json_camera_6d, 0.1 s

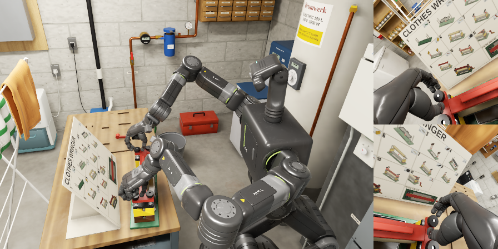R -217 103 1179, -3 84 54, -98 -12 14, 31, tips 15 24 124, 23 70 125, 7 69 125, -10 40 64, -21 39 59. L -182 249 953, -3 84 54, 97 -11 21, 29, tips 15 -25 124, 23 -69 126, 6 -70 125, -10 -41 61, -21 -39 56. Base. Camera 881, 3 -84 -54
{"right": {"position": [-0.217, 0.103, 1.179], "rotation": [-0.180, 0.527, -0.830, -0.983, -0.122, 0.136], "gripper": 0.031, "thumb": [0.015, 0.024, 0.124], "index": [0.023, 0.070, 0.125], "middle": [0.007, 0.069, 0.125], "ring": [-0.010, 0.040, 0.064], "little": [-0.021, 0.039, 0.059]}, "left": {"position": [-0.182, 0.249, 0.953], "rotation": [-0.237, -0.535, 0.811, 0.971, -0.108, 0.213], "gripper": 0.029, "thumb": [0.015, -0.025, 0.124], "index": [0.023, -0.069, 0.126], "middle": [0.006, -0.070, 0.125], "ring": [-0.010, -0.041, 0.061], "little": [-0.021, -0.039, 0.056]}, "base": [0.000, 0.000, 0.000]}

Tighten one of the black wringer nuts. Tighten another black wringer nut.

{"right": {"position": [-0.218, 0.103, 1.180], "rotation": [0.272, 0.526, -0.806, -0.962, 0.127, -0.243], "gripper": 0.030, "thumb": [0.015, 0.023, 0.124], "index": [0.023, 0.070, 0.125], "middle": [0.007, 0.070, 0.125], "ring": [-0.010, 0.040, 0.065], "little": [-0.021, 0.039, 0.059]}, "left": {"position": [-0.184, 0.248, 0.954], "rotation": [-0.651, -0.425, 0.630, 0.759, -0.335, 0.558], "gripper": 0.030, "thumb": [0.015, -0.024, 0.125], "index": [0.023, -0.069, 0.126], "middle": [0.006, -0.069, 0.125], "ring": [-0.010, -0.041, 0.063], "little": [-0.021, -0.039, 0.058]}, "base": [0.000, 0.000, 0.000]}
